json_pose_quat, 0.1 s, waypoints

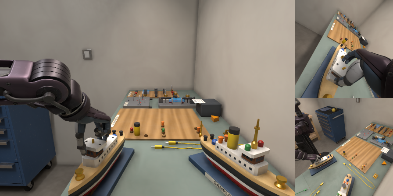R 215 -553 134, 2 0 -100, 97 23 2, 53, tips 13 7 104, 20 73 105, 5 74 105, -9 34 55, -18 33 50. Base. Camera -14 -900 357, 77 58 -26, 60 -80 -1
{"arm": {"position": [0.215, -0.553, 0.134], "rotation": [0.005, 0.621, 0.784, 0.007], "gripper": 0.053, "thumb": [0.013, 0.007, 0.104], "index": [0.020, 0.073, 0.105], "middle": [0.005, 0.074, 0.105], "ring": [-0.009, 0.034, 0.055], "little": [-0.018, 0.033, 0.050]}, "base": [0.000, 0.000, 0.000]}

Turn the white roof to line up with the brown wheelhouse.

{"arm": {"position": [0.215, -0.553, 0.122], "rotation": [0.005, 0.625, 0.780, 0.008], "gripper": 0.051, "thumb": [0.013, 0.008, 0.104], "index": [0.020, 0.071, 0.105], "middle": [0.005, 0.072, 0.105], "ring": [-0.009, 0.033, 0.055], "little": [-0.017, 0.033, 0.050]}}
